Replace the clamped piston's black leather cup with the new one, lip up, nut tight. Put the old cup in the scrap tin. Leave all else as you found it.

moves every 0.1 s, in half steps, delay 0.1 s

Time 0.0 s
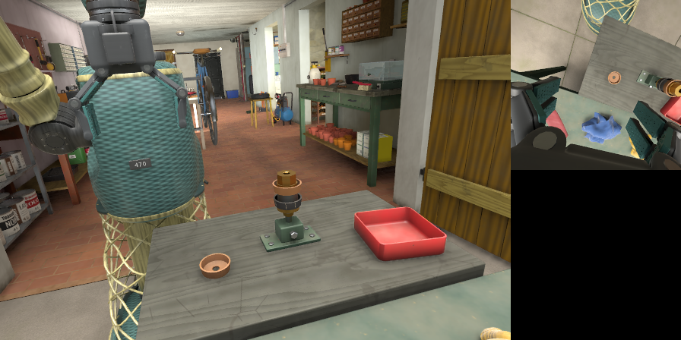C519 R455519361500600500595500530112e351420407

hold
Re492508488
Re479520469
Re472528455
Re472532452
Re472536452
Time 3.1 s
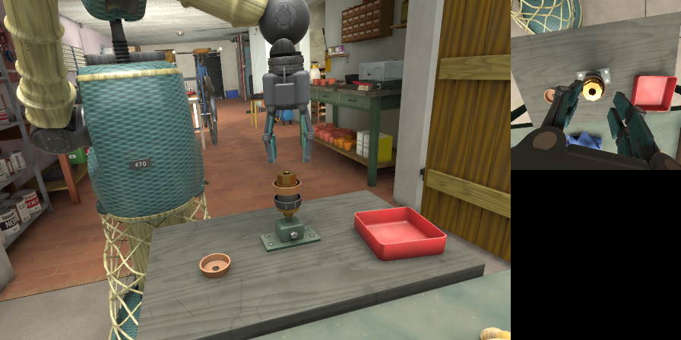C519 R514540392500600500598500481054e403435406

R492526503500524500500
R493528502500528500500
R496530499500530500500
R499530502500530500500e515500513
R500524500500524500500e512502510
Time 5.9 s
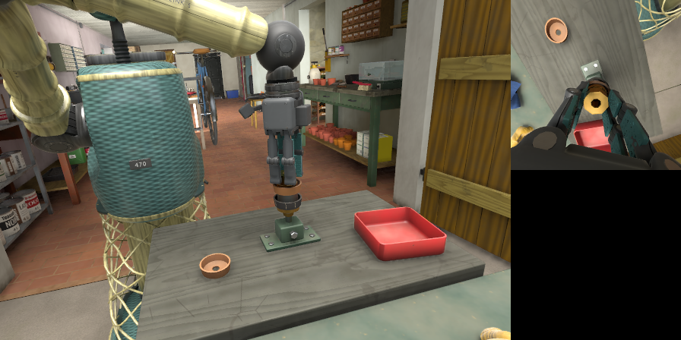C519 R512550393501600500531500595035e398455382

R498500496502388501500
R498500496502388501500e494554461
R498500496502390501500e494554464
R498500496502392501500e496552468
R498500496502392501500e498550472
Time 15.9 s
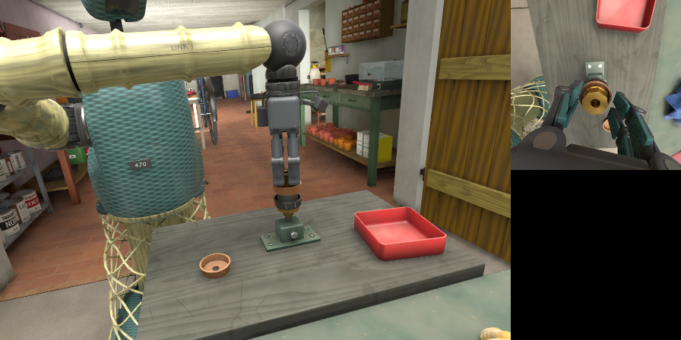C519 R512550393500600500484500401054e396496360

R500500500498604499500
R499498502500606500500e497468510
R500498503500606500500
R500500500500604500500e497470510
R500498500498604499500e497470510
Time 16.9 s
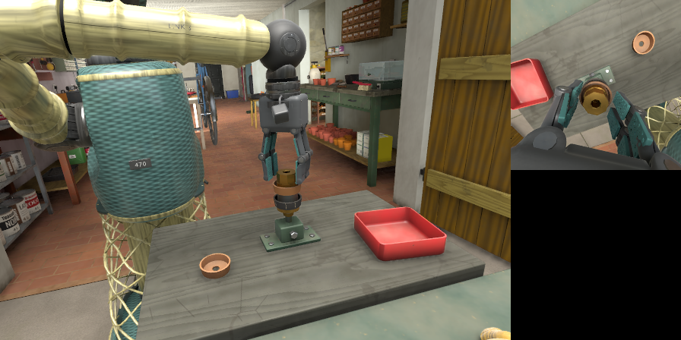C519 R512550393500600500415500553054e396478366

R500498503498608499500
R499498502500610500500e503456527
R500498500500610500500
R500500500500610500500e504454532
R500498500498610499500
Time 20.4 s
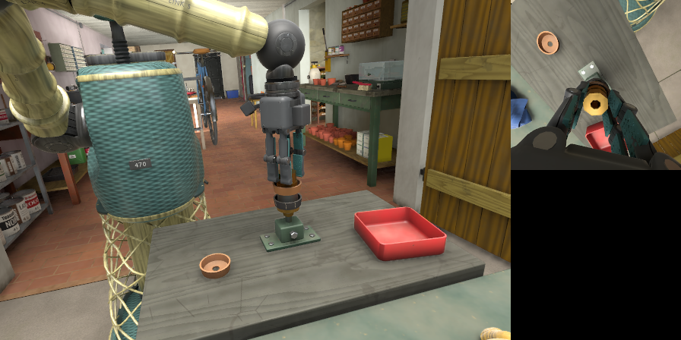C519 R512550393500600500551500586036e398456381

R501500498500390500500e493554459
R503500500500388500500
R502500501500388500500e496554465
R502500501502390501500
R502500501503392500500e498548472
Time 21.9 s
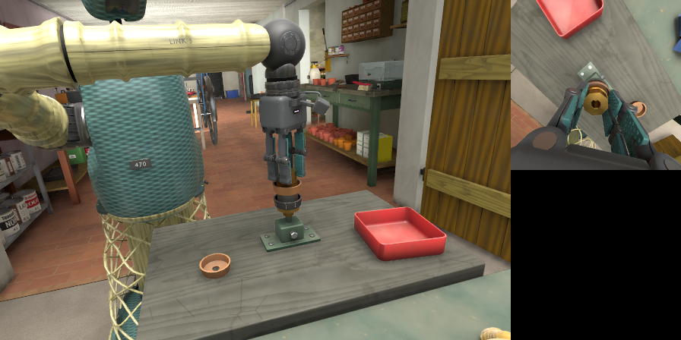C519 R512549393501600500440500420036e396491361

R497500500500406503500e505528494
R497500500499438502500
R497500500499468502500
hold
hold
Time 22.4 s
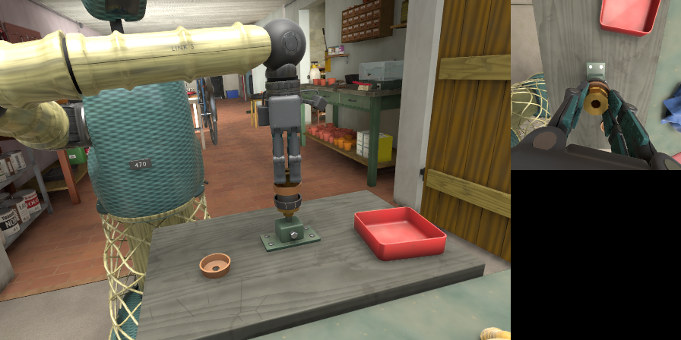C519 R512549393500600500497500400035e397497359

R497500500499500502518
hold
hold
R500500500
hold
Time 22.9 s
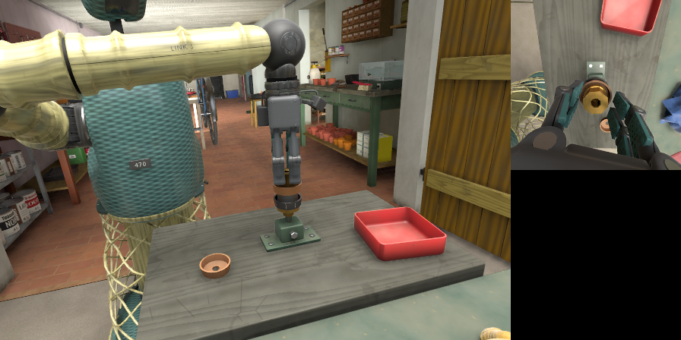C519 R512549393500600500497500400054e396497359

R500500500500532500500e499494502
R500500500500574500500e497486503
R500498500500600500500
R502498501500606500500e498470509
R500498503498604499500
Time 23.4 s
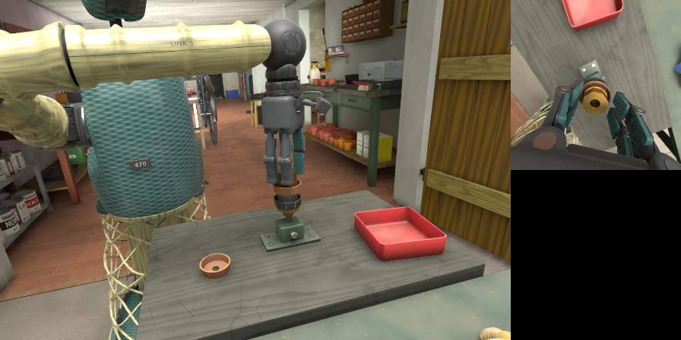C519 R512549393500600500444500417054e396493360

R500500500498604499500e497468510
R500498500500606500500
R500500500500606500500e500468513
R500500500500606500500
R499500502500604500500e498464514
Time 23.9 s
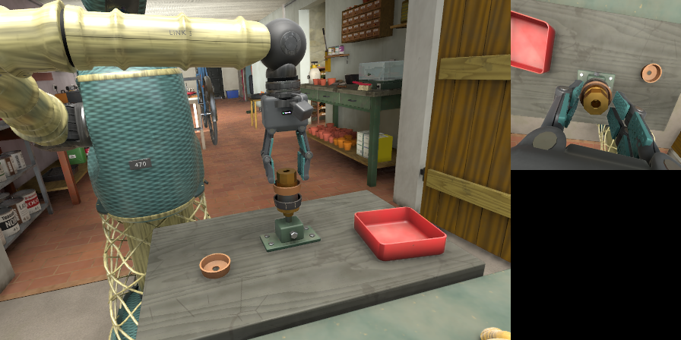C519 R512550393500600500400500502054e396484364

R500498500498604499500e498462517
R502500501498606499500e500462518
R502498501500606500500
R500498503500608500500e502454525
R499498502500610500500
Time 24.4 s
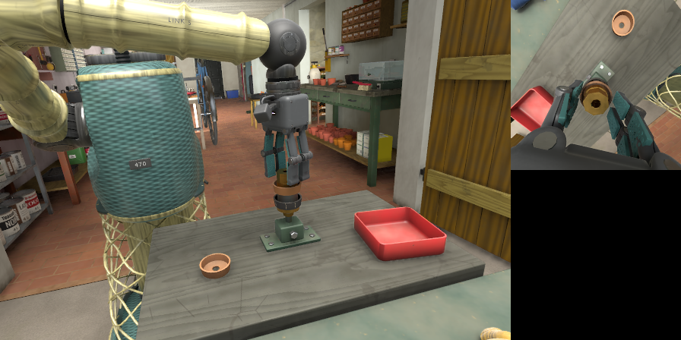C519 R512549393500600500447500585054e396473369

R500500500500610500500e501454530
R500498500498610499500e502456531
R500500500498610499500
R500498500500610500500e507448541
R502498501500610500500e510452543
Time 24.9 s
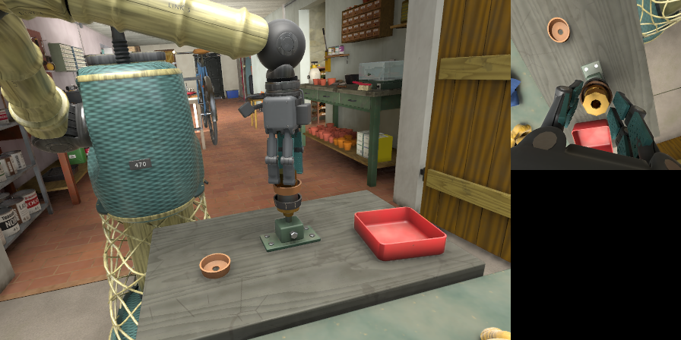C519 R512550393500600500547500588054e397460378

R502500501500610500500
R500500500500610500500e513450553
R500498503498604499500e514454549
R500498500498576499500
R500498500500544500500
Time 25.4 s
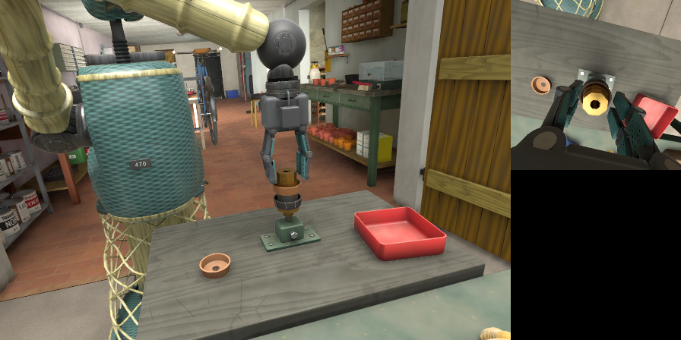C519 R512550393500600500600500509054e400447391

R500500500500520500500
hold
hold
R500500500500498500460
R500500500500500500460
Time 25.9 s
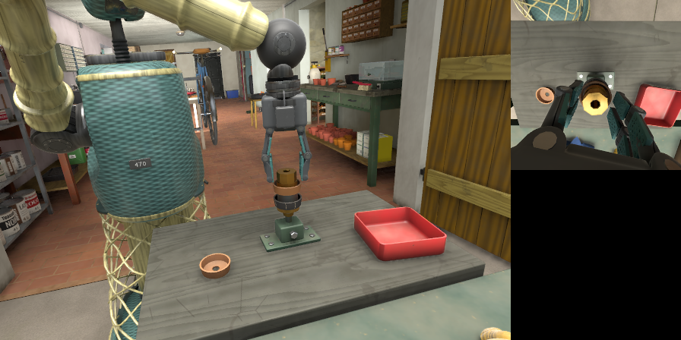C519 R512549393500600500600500495054e402443395

R500500500500500500460
R500500500500500500462
R502500501501490498500
R500500500500448500500e489526467
R500500500500408500500
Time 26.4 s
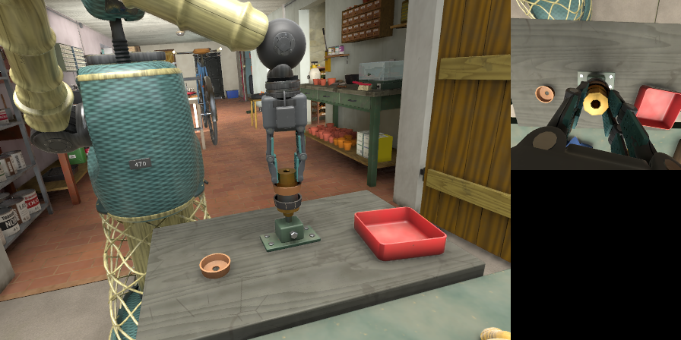C519 R512549393500600500600500503035e401444394

R500500500503392500500e483554440
R500500500502388501500e484558442
R500500500502388501500
R502500501502388501500e491556452
R502500501502388501500
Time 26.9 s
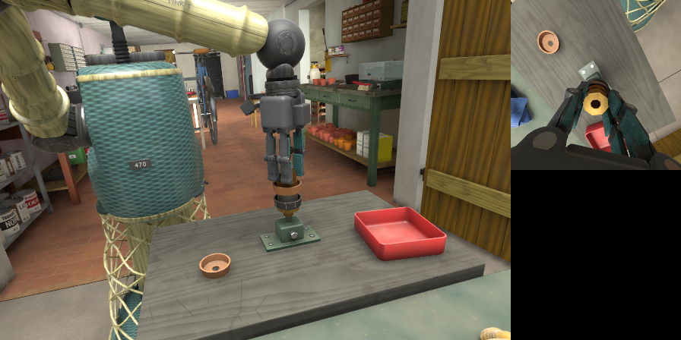C519 R512549393500600500550500586035e397456381

R500500500502388501500e495556459
R500500500502388501500
R500500500502390501500e497552466
R502500501502392501500e498554469
R500500500502394501500
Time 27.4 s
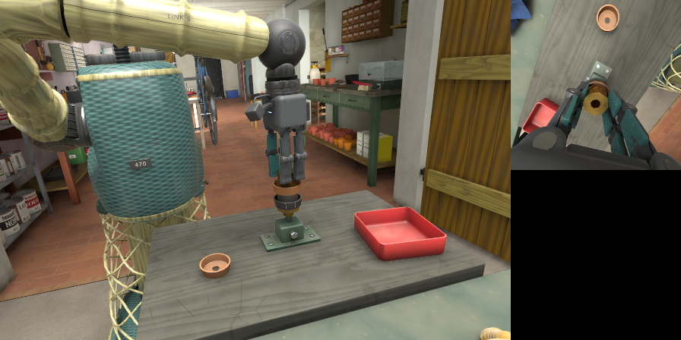C519 R512549393500600500451500587035e396470370

R500500500502394501500e500546476
R500500500502394501500
R500500500502394501500e503544481
R500500500502394501500e503546481
R500500500502394501500e506544484
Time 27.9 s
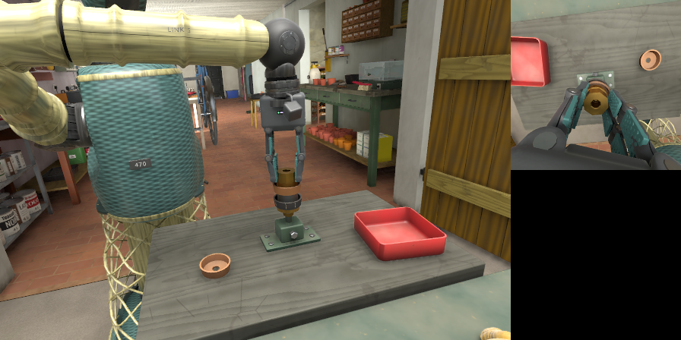C519 R512549393501600499400501506035e395482364

R499500502500394503500
R499500502500394503500e506534490
R499500502500396503500e508534491
R499500502500396503500e511532493
R499500502500394503500e508530494
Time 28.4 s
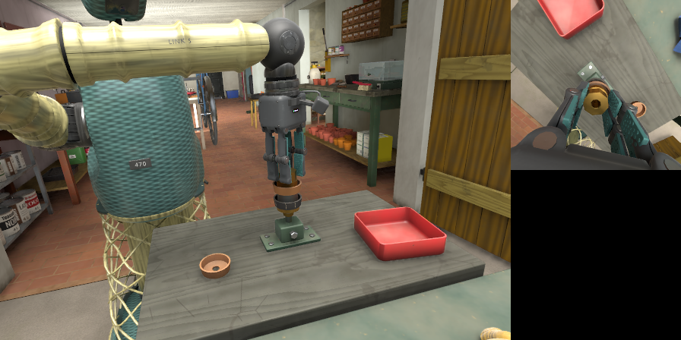C519 R512549393501600500440501420035e396492360

R499500502499410504500
R497500500497438503500e507516498
R497500500499466502500
R498500499499486502500
hold
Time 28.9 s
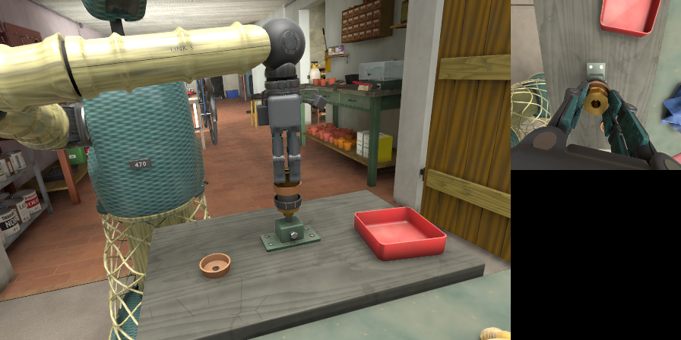C519 R512549393501600501497501400035e396498359

hold
R497500500499502502519
hold
hold
R502500501499500502500
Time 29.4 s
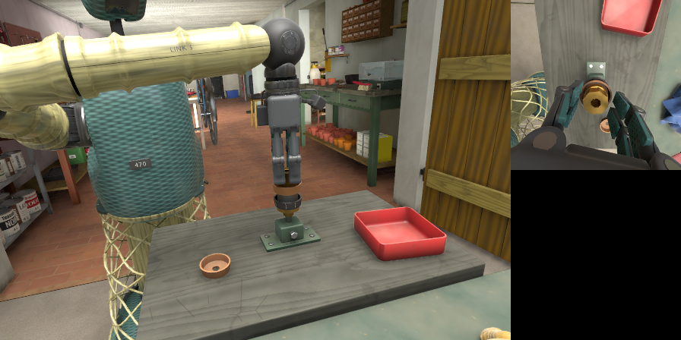C519 R512549393500600500497500400055e396498359

R502500501499506502500
R500500500500544500500e497486503
R500500500500584500500e498478506
R500498500500602500500e496472507
R502498501498606499500e498468509
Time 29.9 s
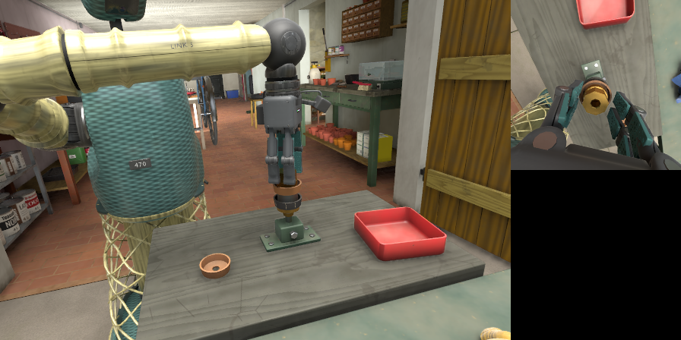C519 R512549393500600500457500410054e396495360

R500500500498606499500e495468509
R500500500500606500500e498468511
R500500500500606500500e500466513
R502498501500604500500e497464513
R500498503500604500500e498464514
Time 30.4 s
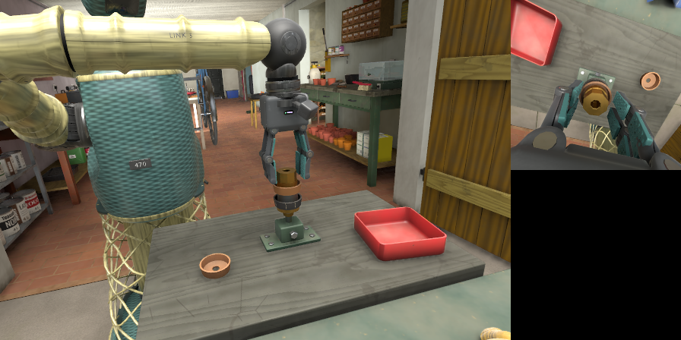C519 R512549393500600500401500488054e396486363

R500498500500606500500e498460517
R500498500498606499500e498460517
R499498502498606499500
R499500502500606500500e500458521
R502500501500606500500e502462523
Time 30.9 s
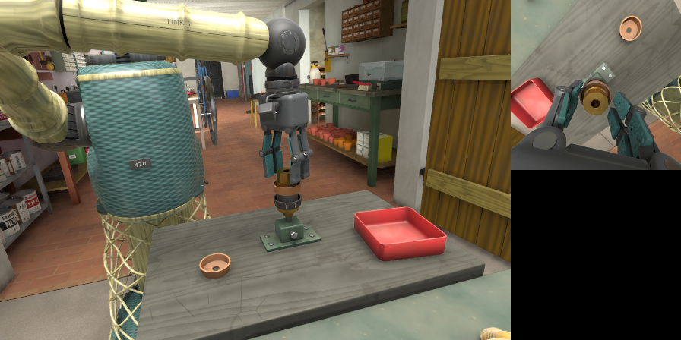C519 R512549393500600500436500576054e395475367

R502500501500606500500
R500498500500608500500e504454530
R500496500500610500500
R500500500500610500500e506452536
R502500501498610499500e507452538
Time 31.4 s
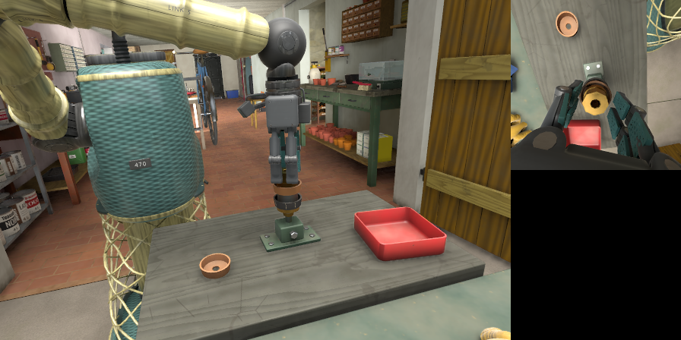C519 R512549393500600500531500595054e397463375

R500498503498610499500
R500498500500610500500e511448549
R500498500500610500500e512454550
R500500500500598500500
R500498500500566500500e508470533
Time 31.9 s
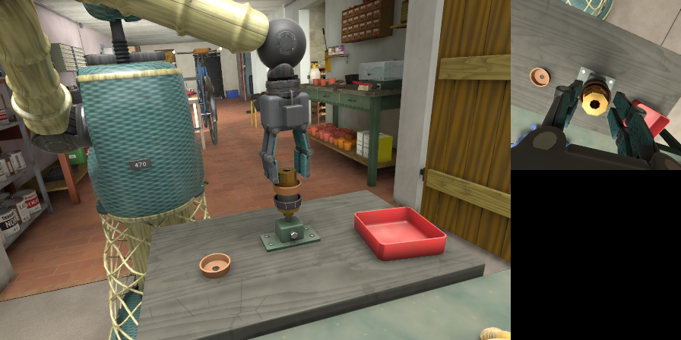C519 R512549393500600500598500522054e399449388

R499498502500532500500
R500500500500512500500
hold
R500500500
R500500500500498500460
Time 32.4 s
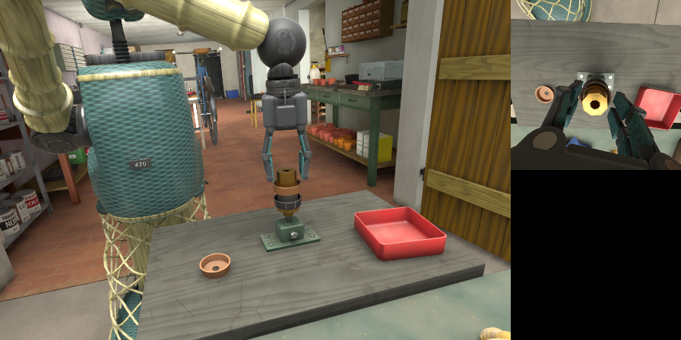C519 R512549393500600500600500498054e401445393

R500500500500500500460
R500500500500500500460
R500500500500500500462
hold
hold
R500500500500482500500
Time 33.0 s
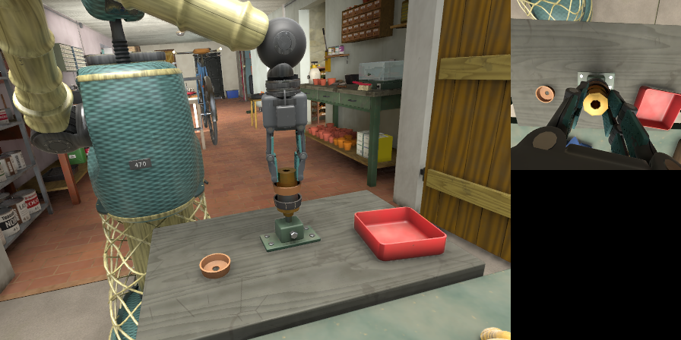C519 R512549393500600500600500499036e401445393

R500500500500440500500e489528464
R500500500500404500500
R500500500500390500500e484554444
R503500500500388500500
R503500500502388501500e490556450
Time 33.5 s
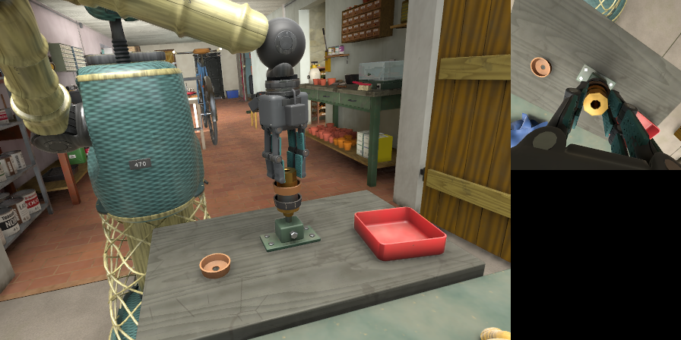C519 R512549393500600499583501556036e398453384

R503500500502388501500
R503500500502388501500e492556457
R502500501501388498500
R502498501501388498500e493554465
R502498501503388500500
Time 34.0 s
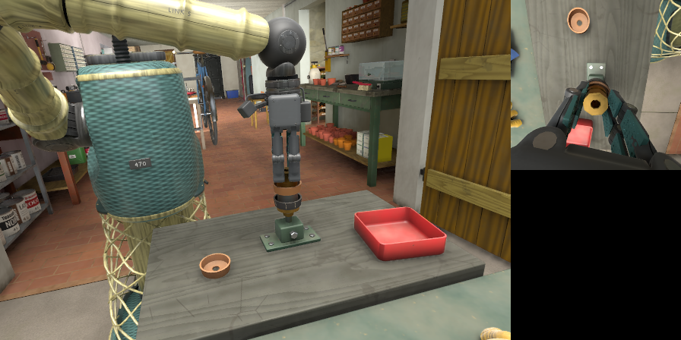C519 R512549393500600499493501600036e396466373

R502498501503390500500e498550472
R502496501503392500500e499550473
R502496501502394501500e501548477
R500496503502394501500
R500496503503394503500e504542483
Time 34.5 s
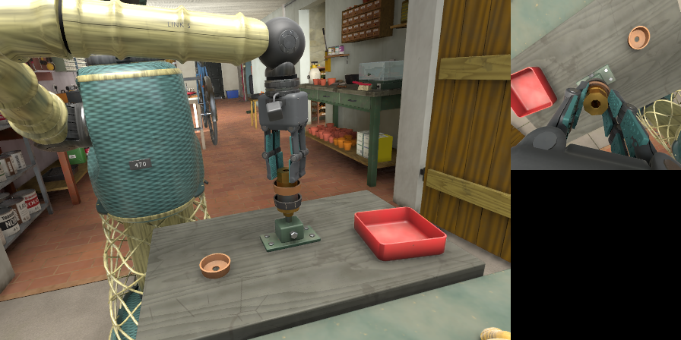C519 R512549393500600499411501546036e395479366

R500494503503394503500
R500494503503394503500e505538485
R500494503502394501500e506540487
R499492502500396503500e508534491
R499492502500396503500e507530492
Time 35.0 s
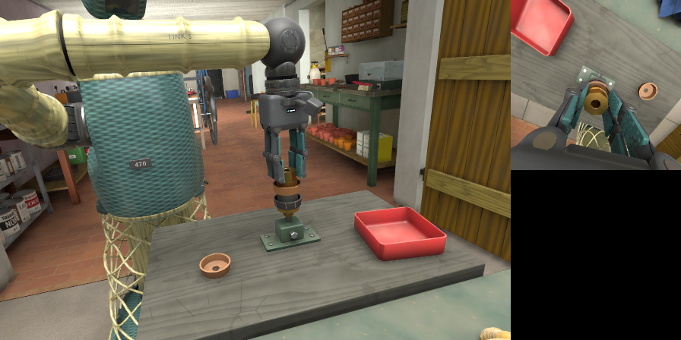C519 R512549393501600500413501450036e396489361

R499492502500398503500e505526494
R499490502500406503500e504522495
R499490502500438503500
R499496502500476500500
hold
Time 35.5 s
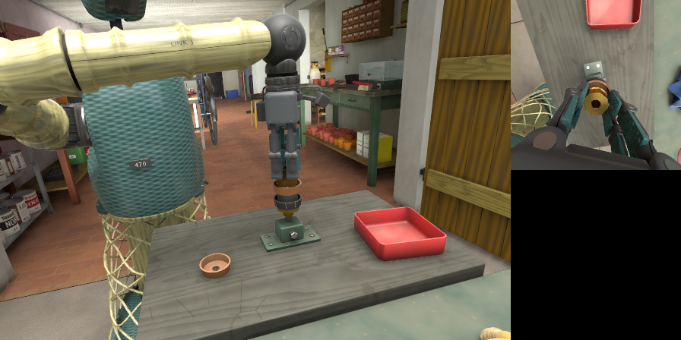C519 R512547393500600500479500402035e397496360

hold
R500494500
R502488501
R502484501
R500484500
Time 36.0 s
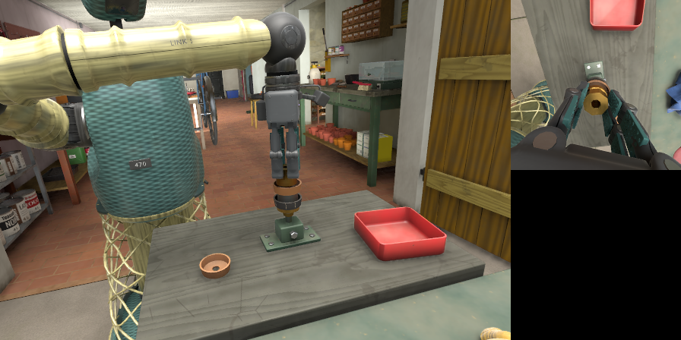C519 R512547393500600500481500402035e397496360

R500488500
hold
hold
hold
R497488510
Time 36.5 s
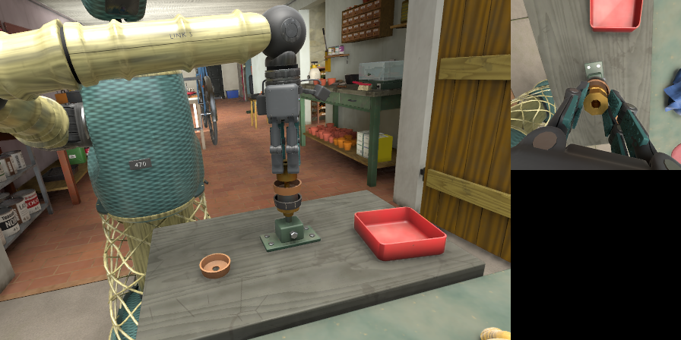C519 R513545393500600500481500402035e397494360

R493480523e505492504
R487484552e506490505
R483500575e506492505
R482532582e510504503
R483562575e514522499
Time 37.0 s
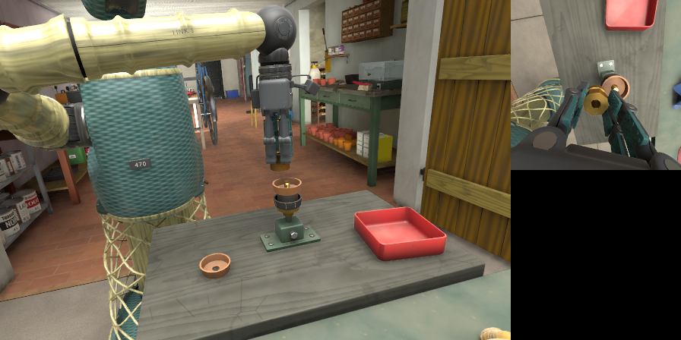C519 R510543405501600500481500402035e397492361

R487586555e515538495
R492598538502500501500e514544493
R493602523e512550492
R495598515e509550492
R498582506e510542495
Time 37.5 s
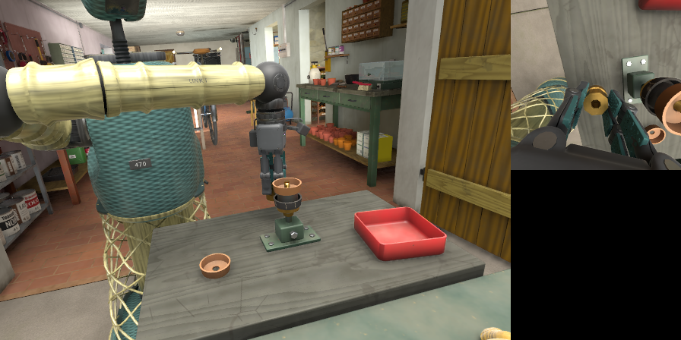C519 R507568417500600500481500402035e401502360

R499562504e504530495
R500536503e503520497
R500518500e501512498
hold
hold
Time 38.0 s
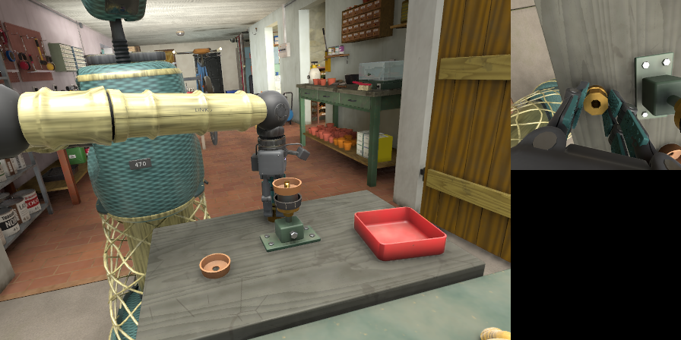C519 R506580418500600500481500402035e402510359

R500504500500500500518
hold
hold
hold
R500492500
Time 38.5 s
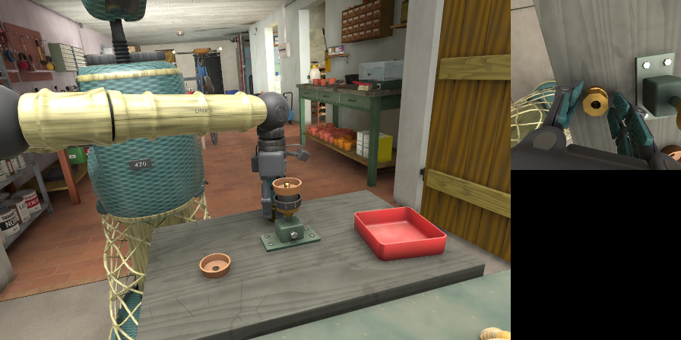C519 R506581418500600500481500402054e402510359

R500476500
R500450500e499476504
R500422500e495462506
R501402496500500500520e491450508
R501392490e489446509
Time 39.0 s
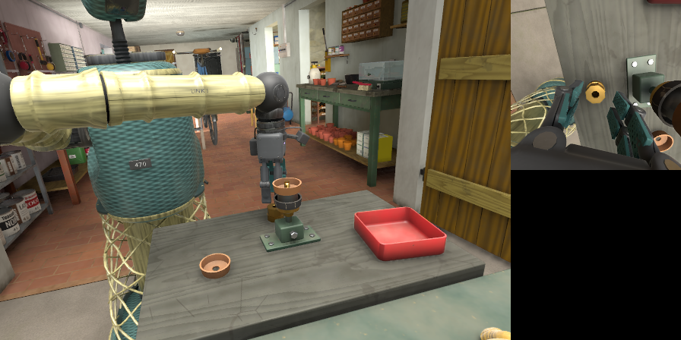C519 R507568418500600500481500402054e401505359

R503392481e489450509
R508396470e489454509
R511418454e489464507
R514448438e489482501
R517490428e494506495
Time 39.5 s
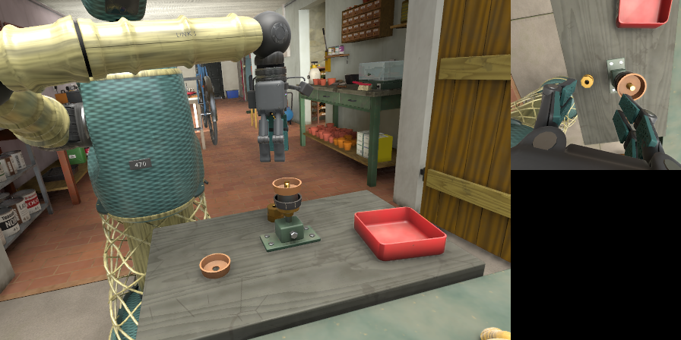C519 R508542409500600500481500402074e398492362

R518530423e496528489
R516552435e498536487
R510556458e496532489
R503546481e498522493
R501536496e497516495
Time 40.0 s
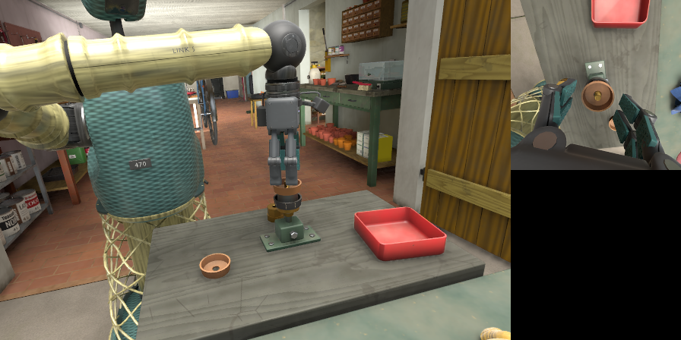C519 R512551393499600501481501402074e397498359

R500522500e500510497
hold
hold
R500498500500500500473
hold
